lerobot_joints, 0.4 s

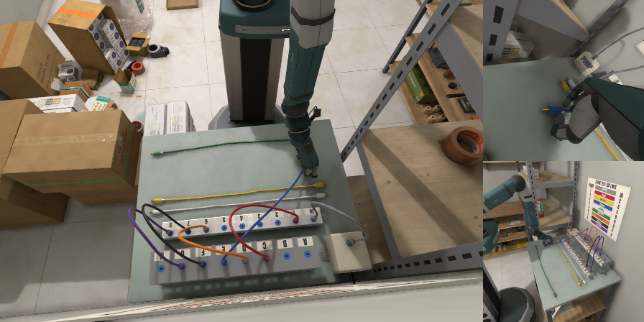R joints -19 58 119 -36 -3, 512 173 5, 5 -1 -100, 93 37 4, 11, tips 17 28 107, 17 66 108, 6 43 74. Torso joints 707. Base. Camera 884 -10 827, -44 -3 -90, -1 100 -3
{"j1.pos": -19.4, "j2.pos": 57.6, "j3.pos": 119.5, "j4.pos": -36.5, "j5.pos": -2.8, "grip.pos": 12, "thumb_x.pos": 17.5, "thumb_y.pos": 28.3, "thumb_z.pos": 106.7, "index_x.pos": 17.3, "index_y.pos": 65.9, "index_z.pos": 107.9, "middle_x.pos": 6.2, "middle_y.pos": 43.4, "middle_z.pos": 73.9, "t1.pos": 707.4, "forward.pos": 0.0, "left.pos": 0.0, "turn_left.pos": 0.0}

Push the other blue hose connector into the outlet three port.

{"j1.pos": -19.3, "j2.pos": 58.3, "j3.pos": 119.2, "j4.pos": -36.9, "j5.pos": -2.8, "grip.pos": 12, "thumb_x.pos": 17.4, "thumb_y.pos": 28.2, "thumb_z.pos": 106.7, "index_x.pos": 17.1, "index_y.pos": 65.6, "index_z.pos": 107.9, "middle_x.pos": 6.2, "middle_y.pos": 43.9, "middle_z.pos": 73.3, "t1.pos": 707.5, "forward.pos": 0.0, "left.pos": 0.0, "turn_left.pos": 0.0}
